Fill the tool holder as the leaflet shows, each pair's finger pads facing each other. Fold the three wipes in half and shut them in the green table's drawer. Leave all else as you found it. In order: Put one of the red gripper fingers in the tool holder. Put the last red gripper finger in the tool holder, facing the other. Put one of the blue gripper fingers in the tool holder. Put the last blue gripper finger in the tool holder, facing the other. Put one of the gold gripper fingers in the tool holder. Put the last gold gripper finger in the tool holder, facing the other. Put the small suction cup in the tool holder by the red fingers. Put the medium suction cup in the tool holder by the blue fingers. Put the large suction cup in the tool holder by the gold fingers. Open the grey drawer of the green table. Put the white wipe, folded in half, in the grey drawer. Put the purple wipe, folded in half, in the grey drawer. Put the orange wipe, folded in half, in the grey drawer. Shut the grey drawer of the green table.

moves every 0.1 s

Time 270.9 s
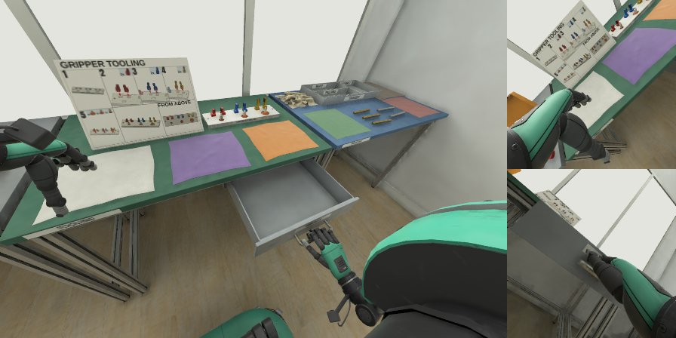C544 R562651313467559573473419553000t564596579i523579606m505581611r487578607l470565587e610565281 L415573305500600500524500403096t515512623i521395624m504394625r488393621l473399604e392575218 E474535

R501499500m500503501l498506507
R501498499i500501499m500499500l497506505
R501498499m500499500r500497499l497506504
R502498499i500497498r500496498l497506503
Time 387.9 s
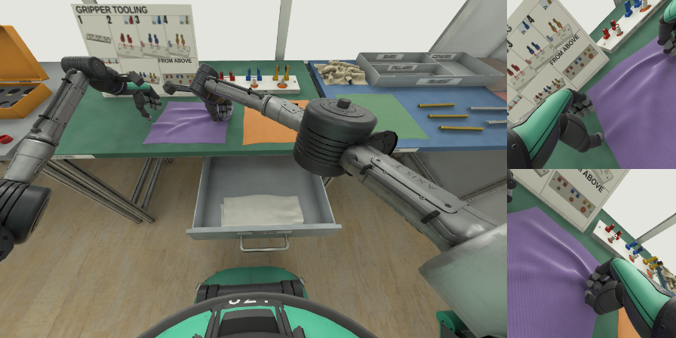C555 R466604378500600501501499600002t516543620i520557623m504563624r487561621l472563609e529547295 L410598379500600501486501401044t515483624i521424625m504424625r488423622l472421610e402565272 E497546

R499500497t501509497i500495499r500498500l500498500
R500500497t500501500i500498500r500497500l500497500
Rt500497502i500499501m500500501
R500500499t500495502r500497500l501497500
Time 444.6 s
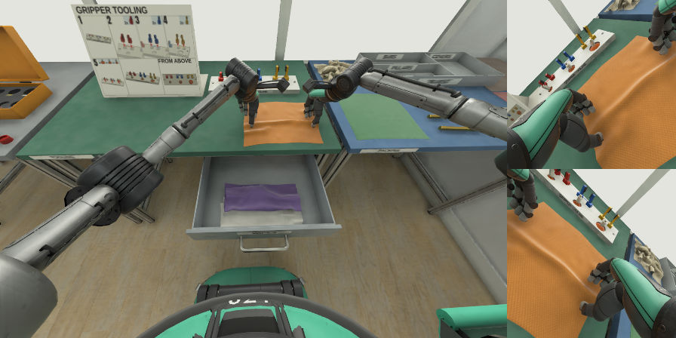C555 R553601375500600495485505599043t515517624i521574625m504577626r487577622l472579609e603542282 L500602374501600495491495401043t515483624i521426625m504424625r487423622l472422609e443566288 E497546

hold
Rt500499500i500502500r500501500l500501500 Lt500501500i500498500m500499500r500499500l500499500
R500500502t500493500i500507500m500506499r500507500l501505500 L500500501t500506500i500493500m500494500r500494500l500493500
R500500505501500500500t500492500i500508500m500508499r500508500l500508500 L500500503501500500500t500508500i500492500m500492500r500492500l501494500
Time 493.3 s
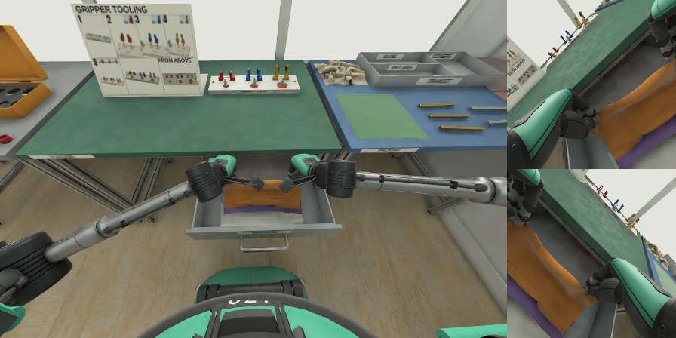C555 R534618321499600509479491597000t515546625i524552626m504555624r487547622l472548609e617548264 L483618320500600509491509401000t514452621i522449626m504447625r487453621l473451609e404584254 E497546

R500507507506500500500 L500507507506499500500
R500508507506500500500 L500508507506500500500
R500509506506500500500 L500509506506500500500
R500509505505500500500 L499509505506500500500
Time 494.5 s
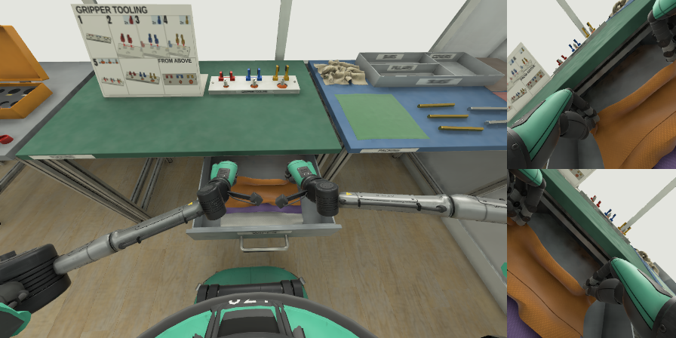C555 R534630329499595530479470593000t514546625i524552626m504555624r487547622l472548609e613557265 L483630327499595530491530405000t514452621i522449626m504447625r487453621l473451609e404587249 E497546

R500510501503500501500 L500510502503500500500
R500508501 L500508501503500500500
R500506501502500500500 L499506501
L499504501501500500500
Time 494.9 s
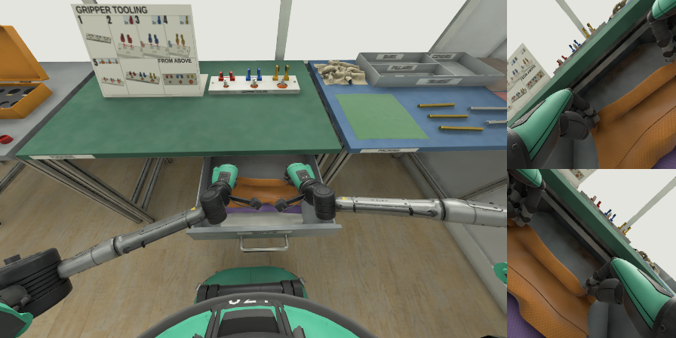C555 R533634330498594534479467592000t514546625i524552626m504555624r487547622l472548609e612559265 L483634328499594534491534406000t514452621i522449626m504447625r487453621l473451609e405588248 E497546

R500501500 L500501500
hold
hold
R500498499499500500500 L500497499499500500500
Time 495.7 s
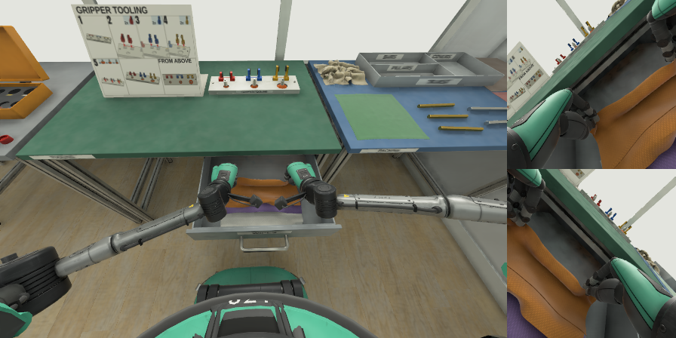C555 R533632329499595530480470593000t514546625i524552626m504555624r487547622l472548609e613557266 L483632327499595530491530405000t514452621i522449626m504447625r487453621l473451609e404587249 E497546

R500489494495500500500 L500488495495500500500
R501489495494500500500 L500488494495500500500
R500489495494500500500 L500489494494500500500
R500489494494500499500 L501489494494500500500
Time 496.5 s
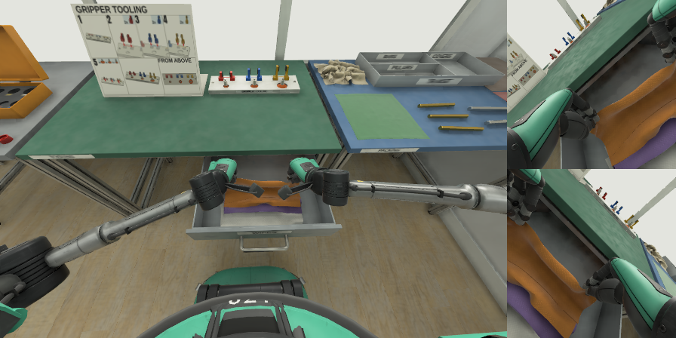C555 R534623323499599514479486597000t514546625i524552626m504555624r487547622l472548609e616550265 L483623321500599514491514401000t514452621i522449626m504447625r487453621l473451609e403585252 E497546

R500490493494500500500 L500489494494500500500
R500491493494500500500 L500490493494500500500
R500491493494500500500 L500490492494500500500
R500491493494500499500 L501491492493500500500
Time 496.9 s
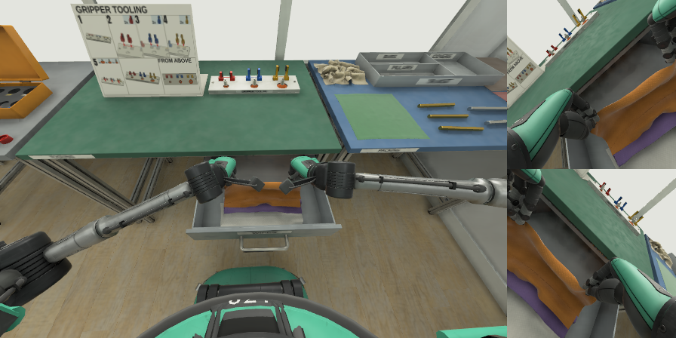C555 R534619319499600505479495598000t514546625i524552626m504555624r487547622l472548609e617548264 L483618318500600506491506401000t514452621i522449626m504447625r487453621l473451609e404584254 E497546

R501491492493500499500 L501491492493500500500
R501492492493500500500 L500490492493500500500
R500492492493501500500 L500491492493500500500
R499492492494501500500 L500491492493500500500
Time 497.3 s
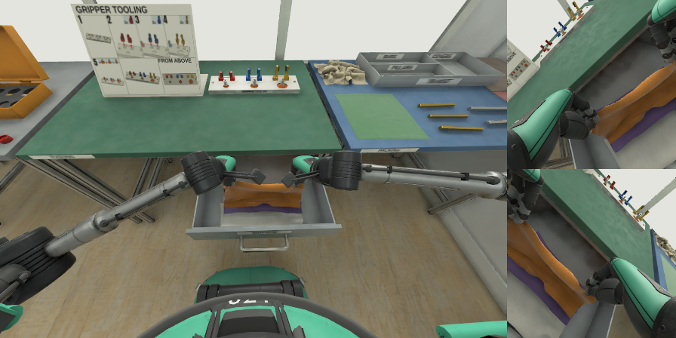C555 R534615315500600494479506598000t514546625i524552626m504555624r487547622l472548609e618546264 L483614313500600494491494401000t514452621i522449626m504447625r487453621l473451609e405583256 E497546

R500492492494500500500 L500491492494500499500
R501492491494500499500t504529486 L501492491494500499500
R500493490494500499500 L501493490494500500500
R500494490494500500500 L500492491494500500500
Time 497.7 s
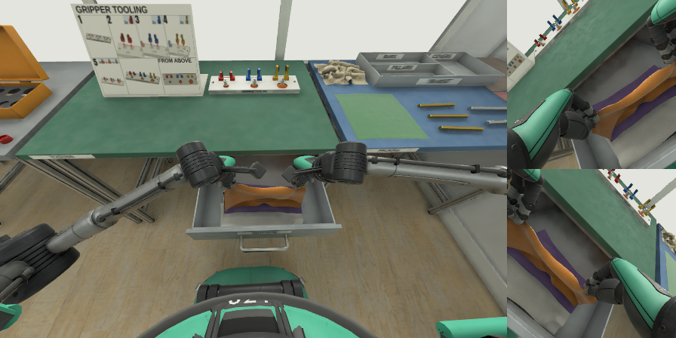C555 R534612311501599485479515597000t514546625i524552626m504555624r487547622l472548609e618544264 L483611309501599485491485401000t514452621i522449626m504447625r487453621l473451609e406583258 E497546

R500494491494500500500 L500493491494500500500
R500494493495500500500 L500494493495500500500
R500496495496500500500 L500496495497500500500
L500498497498500500500
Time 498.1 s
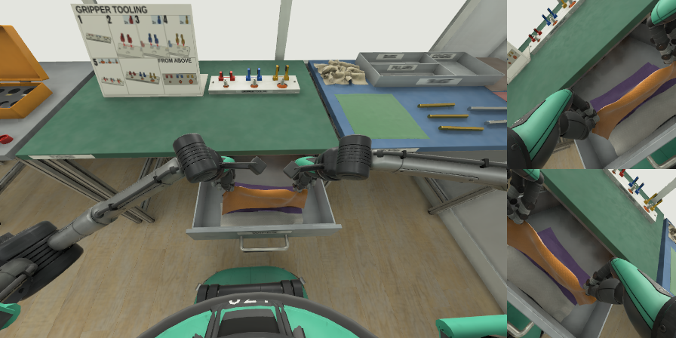C555 R534610307500598478479522595000t514546625i524552626m504555624r487547622l472548609e618543264 L483608306501598478491479403000t514452621i522449626m504447625r487453621l473451609e406583258 E497546

hold
hold
hold
hold
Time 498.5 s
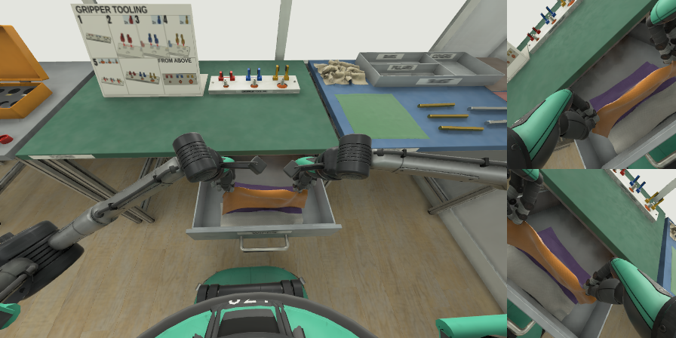C555 R534610307500597477479522595000t514546625i524552626m504555624r487547622l472548609e618543264 L483608305501597477491478403000t514452621i522449626m504447625r487453621l473451609e407583259 E497546

hold
hold
hold
hold
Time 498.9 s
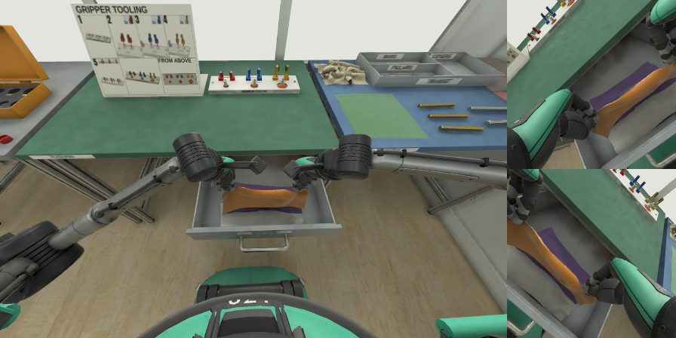C555 R534610307500597477479522595000t514546625i524552626m504555624r487547622l472548609e618543264 L483608305501597477491478403000t514452621i522449626m504447625r487453621l473451609e407583259 E497546

hold
hold
R500498499499500500500 L500498499499500500500
R500495498498500500500 L500495498e500497504
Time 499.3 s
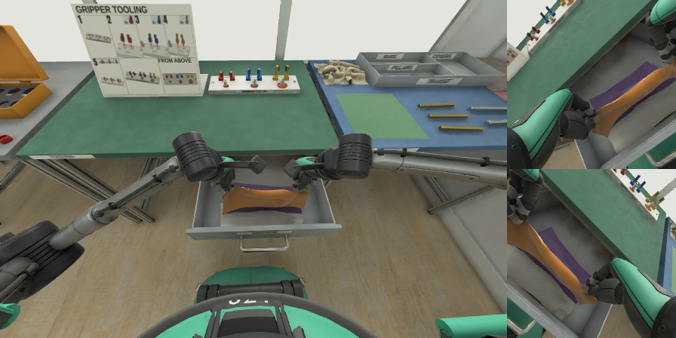C555 R534609307500597477479523595000t514546625i524552626m504555624r487547622l472548609e618543264 L483608305501597477491477403000t514452621i522449626m504447625r487453621l473451609e407583259 E497546

R500493498497500500500e500493502 L501493498498500500500e501496505
R500492497497500499500 L500492497496500500500
R500493495496500499500 L500493495496500500500
R501496492496500500500 L500496493496500500500
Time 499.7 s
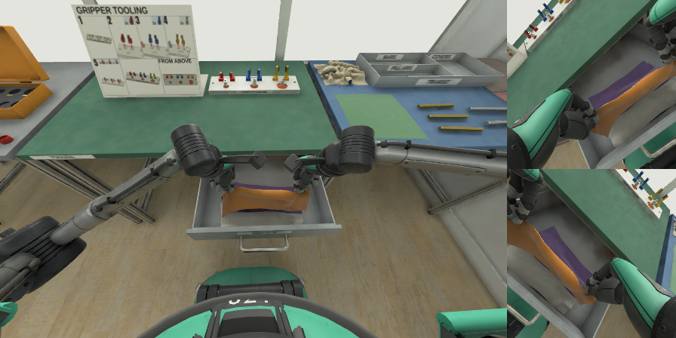C555 R534607305501596472479527594000t514546625i524552626m504555624r487547622l472548609e618541265 L484605304501596473491473404000t514452621i522449626m504447625r487453621l473451609e407582261 E497546

R501498492496500500500 L500498492496500500500
R500499491496500500500 L501499491496500500500
R500500491496500500500 L500500490496500500500
R500500490496500500500 L500501490496500500500
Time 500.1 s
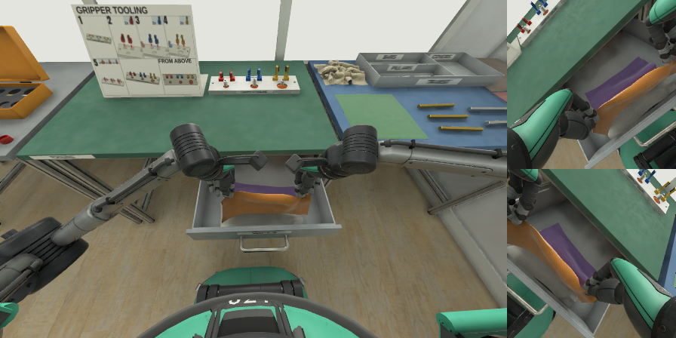C555 R534607301501594466479533592000t514547625i524552626m504555625r487547622l472548609e619541264 L484605299501594466491467406000t514452621i522449626m504447625r487453621l473451609e408583260 E497546

R500502491496500500500 L500502491496500500500e498499500
R500503492497500499500 L501502492497500500500e496496502
R501503494498500499500 L500503494498500500500e494495501
R500503495499500500500 L500503496e495496501
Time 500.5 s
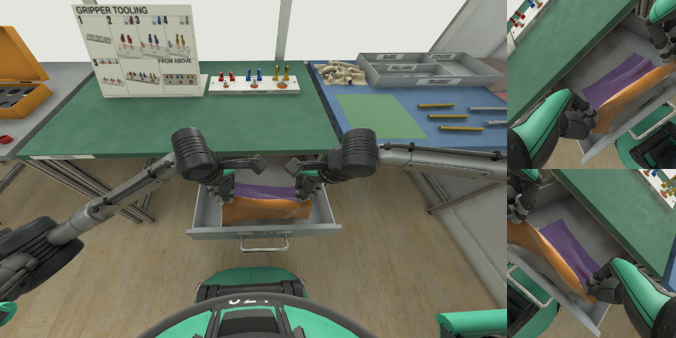C555 R535608298501593463480537591000t514547624i524552626m504555625r487547622l472548609e619541263 L484606296501593463491463407000t514452621i522449626m504447625r487453621l473451609e407582261 E497546

Le497497501
L500500499
hold
hold
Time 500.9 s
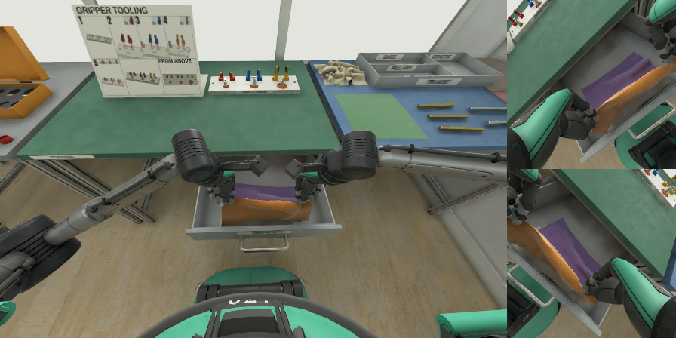C555 R534608297501593463479537591000t514547624i524552626m504555625r487547622l472548609e619541263 L484606296501593463491463408000t514452621i522449626m504447625r487453621l473451609e406581261 E497546

R500502500 L500502500
R500504500 L500504501
R500507501 L500507501
R500508502501500500500 L500508502501500499500
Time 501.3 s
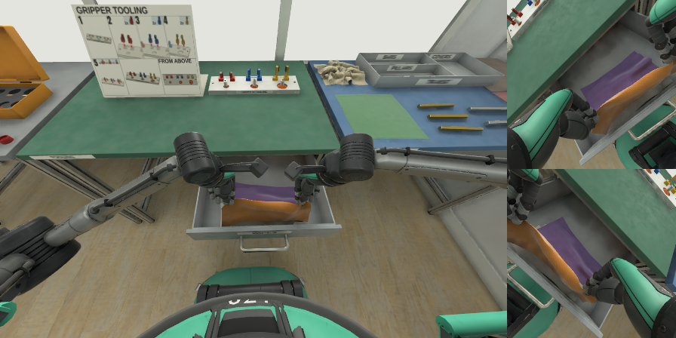C555 R534611298501593463479537591000t514547624i524552626m504555625r487547622l472548609e619542263 L484609296501593463491463407000t514452621i522449626m504447625r487453621l473451609e406581260 E497546

R500508503502500500500 L500509503502500499500
R500508504503500500500 L499509504503500500500
R500508505504500500500 L500508505504500500500
R500507506504500500500 L500506506504500500500
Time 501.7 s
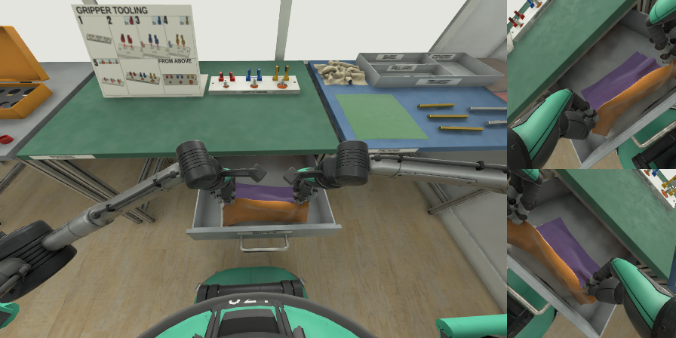C555 R534614299501594466479533592000t514547624i524552626m504555625r487547622l472548609e618543264 L484612298502594467491467406000t514452621i522449626m504447625r487453621l473451609e405582258 E497546

R500506506504500500500 L500506507505500500500
R500505506505500500500 L499506507505500500500
R500505507505500500500 L499506507505500500500
R500506507505500500500 L500506507505500500500
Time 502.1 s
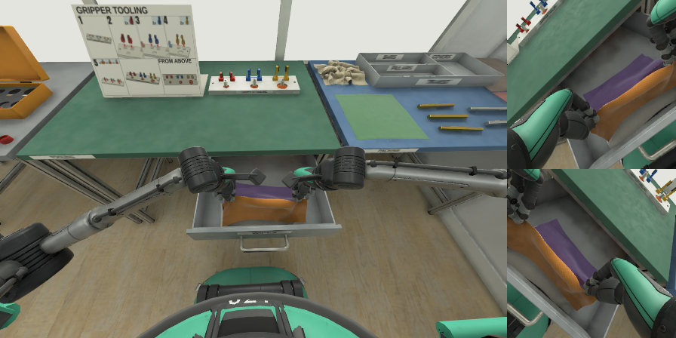C555 R534617303501596473479526594000t514546625i524552626m504555625r487547622l472548609e618544264 L484615302501597474491474404000t514452621i522449626m504447625r487453621l473451609e404582257 E497546

R500506507505500500500 L500506507505500501500
R499506507504500500500 L500506507505500500500
R499506507504500500500 L500506507504500500500
R500506506505500501500 L499506507504500500500
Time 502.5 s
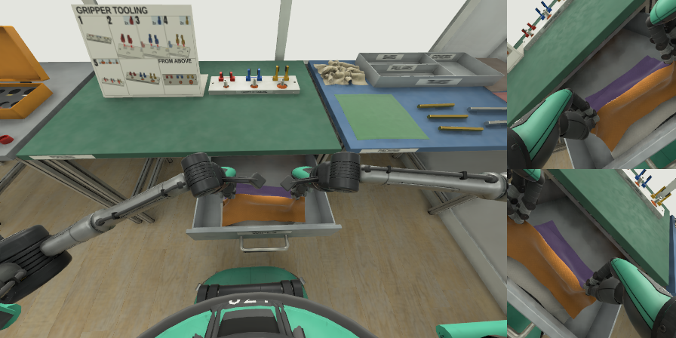C555 R534619306501598479479521596000t514546625i524552626m504555625r487547622l472548609e618546264 L484618305501598480491480402000t514452621i522449626m504447625r487453621l473451609e403582257 E497546

R500506506505500501500 L500506507505500500500
R500506506504500500500 L500506507505500500500
R500506507504500500500 L500506507504500500500
R500506507504500500500 L499507507504500500500
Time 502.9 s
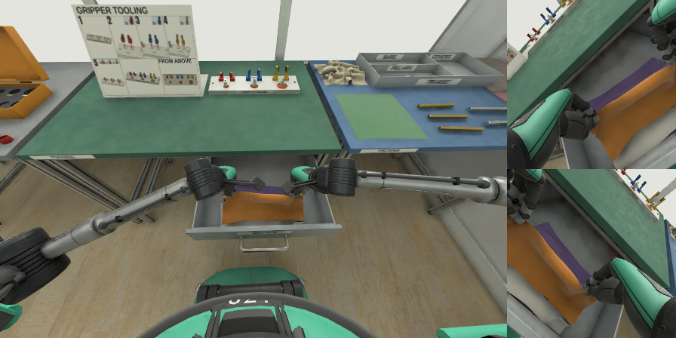C555 R534622310500599486479514597000t514546625i524552626m504555625r487547622l472548609e617547264 L483621308501599487491487401000t514452621i522449626m504447625r487453621l473451609e403582256 E497546

R500507506504500500500 L499507506504500500500
R500507506504500500500 L500506506504500500500
R500506507504500500500 L500506507504500500500
R500506507504500500500 L500507507504500500500
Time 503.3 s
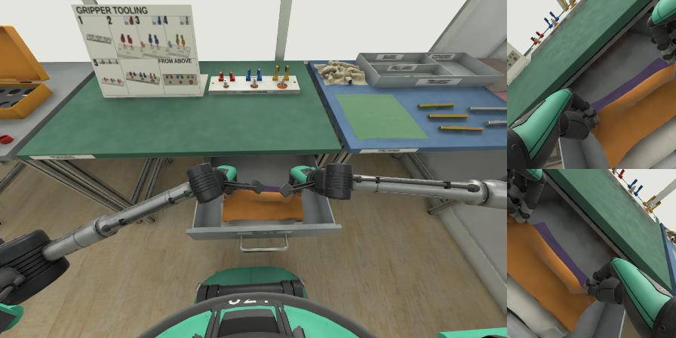C555 R534625312500600491479509597000t514546625i524552626m504555624r487547622l472548609e617549265 L483623311501600492491492401000t514452621i522449626m504447625r487453621l473451609e403583255 E497546

R499507506504500500500 L500508506504499500500
R499507505504500500500 L500507506505499500500
R500507506505500501500 L500507506505500500500
R500507506505500501500e498502502 L499507506504500500500
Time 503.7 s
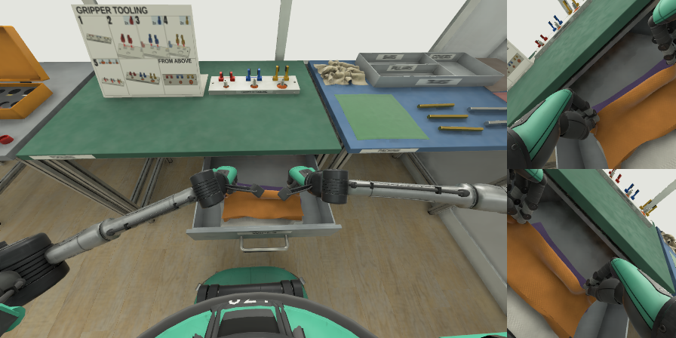C555 R534628315500600497479503598000t514546625i524552626m504555624r487547622l472548609e616551265 L483627314500600498492498400000t514452621i522449626m504447625r487453621l473451609e403584254 E497546

R500507506504501500500 L499508505504500500500
R500506506504501500500 L500508505504500500500
R500507505504500500500 L500508506504500500500
R500508505504500500500 L500508506503500500500
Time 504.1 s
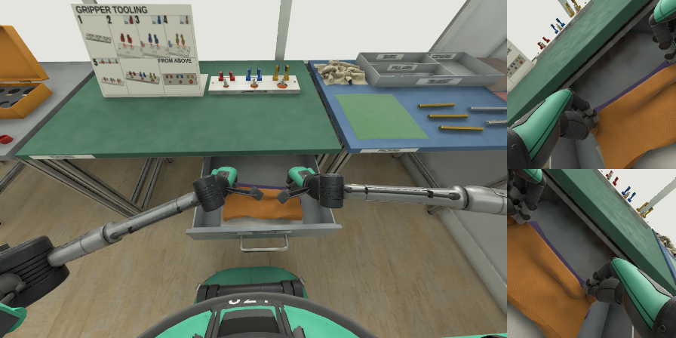C555 R534631318500600504479496598000t514546625i524552626m504555624r487547622l472548609e615552266 L483630317500600505492505400000t514452621i522449626m504447625r487453621l473451609e403585253 E497546

R500508506504500500500 L500508505503500500500e500499501
R500507506503500500500 L500508505503500500500
R500505505503500500500 L500506504503500500500
R500504503 L500504502502500500500
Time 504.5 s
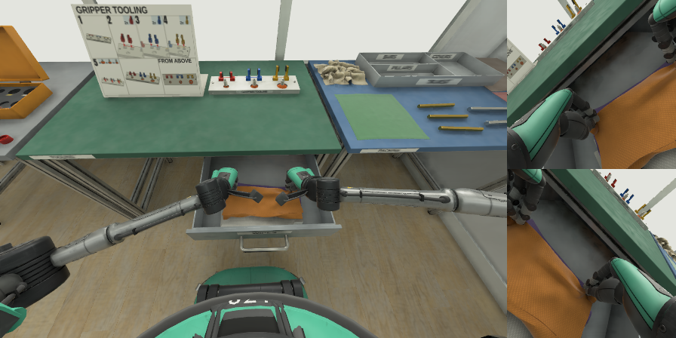C555 R534634321500600508479492597000t514546625i524552626m504555624r487547622l472548609e614554266 L483634319500600508492508401000t514452621i522449626m504447625r487453621l473451609e404585252 E497546

Ri495480491 L500502501
hold
hold
hold
R500500501501500500500t504525489i496483493m500495498r500502500l499502501 L500499501t504486493i498513494m500506496r500498500l499498501
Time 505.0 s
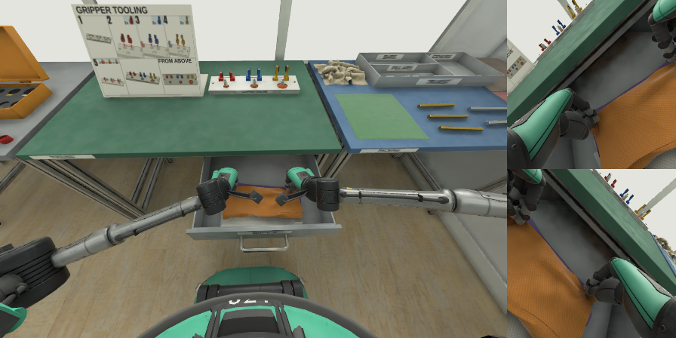C555 R534635321500600508479492597000t514546625i523552626m504555624r487547622l472549609e614555266 L483634320500600509491509401000t514452621i522449626m504447625r487453621l473451609e404585252 E497546

R500500502t503507496i498496497m500502499r500509501l498508501 L500500502501500500500t502500499i499501498m500498498r500491501l498492501
R499500503502500500500t501487500i496511500m500510501r499516501l500515501 L500500503502500500500t501517503i500487501m500488500r499484501l499481501
R499500504502500500500t501479500i494518500m500512501r500517500l500516500 L499500503502500500500t500523504i498483500m500485500r500480501l501481500
R500501503502500500500t503476500i497518499m500511501r501510499l501514500 L499500504502500500500t501521504r500487500
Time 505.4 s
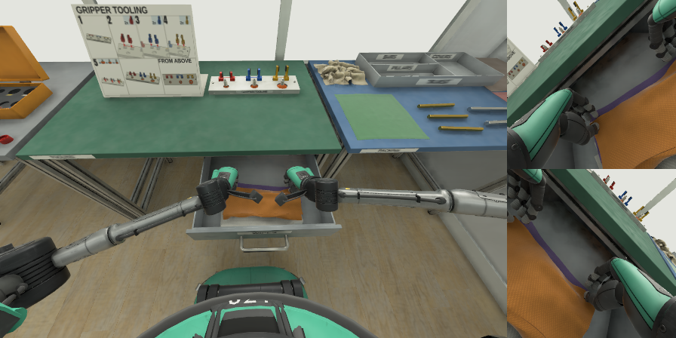C555 R534635323500599511479489597016t515533624i522563626m504566625r487564622l472564610e613555267 L483634321500599511491511401018t515468624i522436626m504435625r487435622l472433610e404585252 E497546

R500501503502500500500t501486500i499510499m500505500r501507499 L500501504502500500500r501493499l501494499
R500500503502500500500t500496500i499503500l501505499 L501501503502500500500i499497500
Ri500499500r500503500
R500500501501500500500 L499500501501500500500
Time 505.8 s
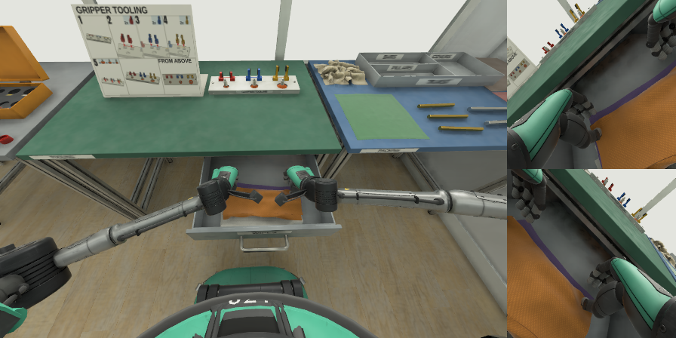C555 R534635324500599513479487597029t515525624i521569625m504569625r487568621l473571609e613556267 L483635322500599514491513401028t515475625i521432625m504431625r488431621l472429609e404585252 E497546

hold
hold
hold
R500498500501500500500 L500498500501500500500
R500495501503500501500 L500495500502500500500
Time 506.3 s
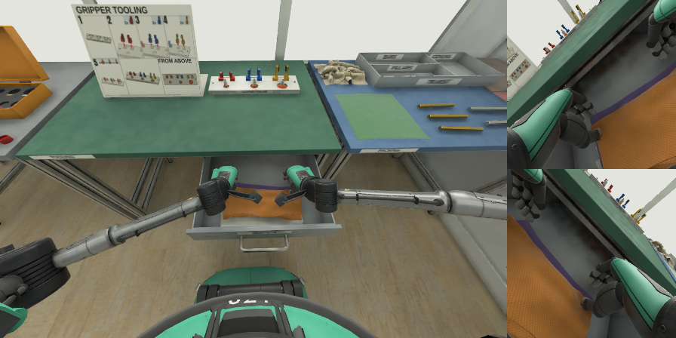C555 R534635324500599515479485597029t515525624i521569625m504569625r488569621l473571609e613556266 L483634323500599515491515401028t515475625i521432625m504431625r488431621l472429609e404585252 E497546

R500493501504500501500 L500493501504500500500
R500491501504500500500 L500492501505500501500
R500490500504500500500 L501491500504500501500
R500490500504500500500 L500491500503500500500
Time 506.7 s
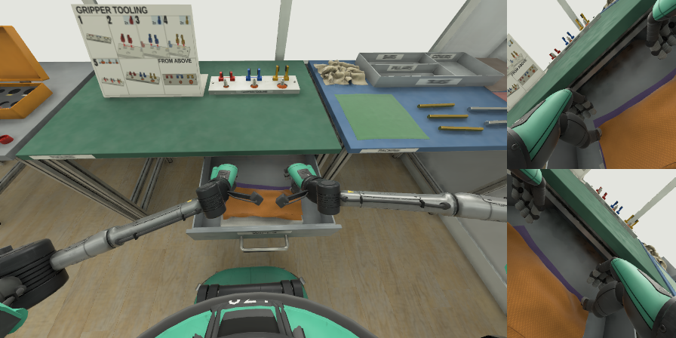C555 R534631325499598520479480596029t515525624i521569625m504569625r488569621l473571609e614555265 L483631323499598520491520402028t515475625i521432625m504431625r488431621l472429609e404585252 E497546

R500490499503500500500 L500491499503500500500
R500490498502500500500 L500491498503500500500
R500490498502500500500 L500491498502500500500
R500490499502500500500 L500491498502500500500
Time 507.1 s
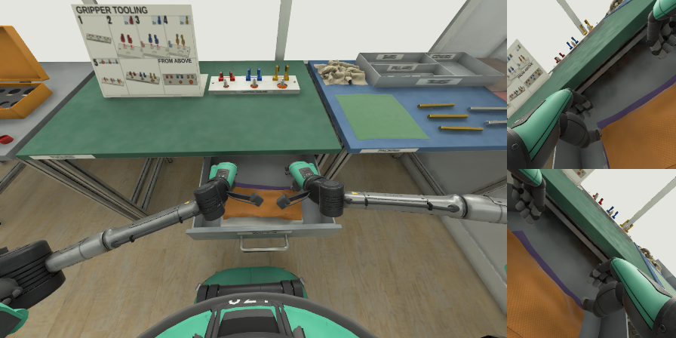C555 R534627324499597524479476595029t515525624i521569625m504569625r488569621l473571609e615554264 L483627323500597524491524403028t515475625i521432625m504431625r488431621l472429609e403585251 E497546

R500490499502500500500 L500490498502500500500
R499491498502500500500 L500491498502500500500
R500493498502500500500 L500492499502500500500
R500495499 L500494499
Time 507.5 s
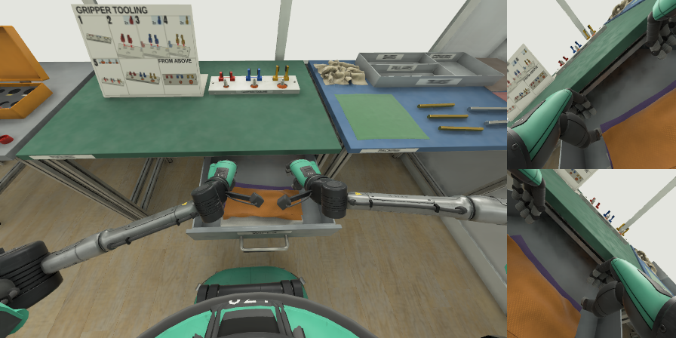C555 R534623324499596527479473594029t515525624i521569625m504569625r488569621l473571609e616554263 L483623322500596527491527404028t515475625i521432625m504431625r488431621l472429609e402585251 E497546

R500497499
hold
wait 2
Lt515494500i501490501m500495502r500499500
Lt539476492i502465498m500478504r499487503l499496500
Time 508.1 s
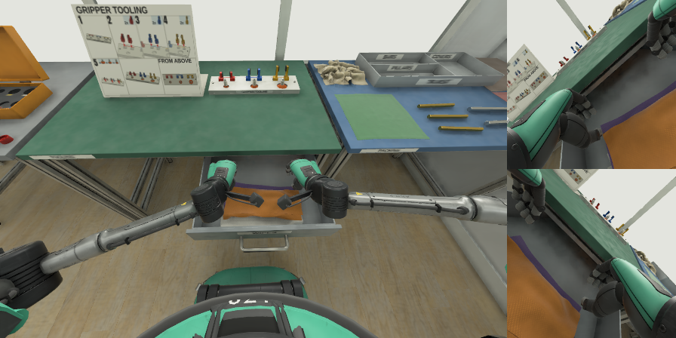C555 R534623324499596527479473594029t515525624i521569625m504569625r488569621l473571609e616553262 L483623322500596527491527404029t518474625i521430626m504430625r488431621l472429609e402584251 E497546

Lt550457477i504441484m500445498r497461500l494480497
Lt536443462i505442475m500431483r496444490l491467491
Lt504441455m500440473r496440474l490458481
Lt487460469l494471483
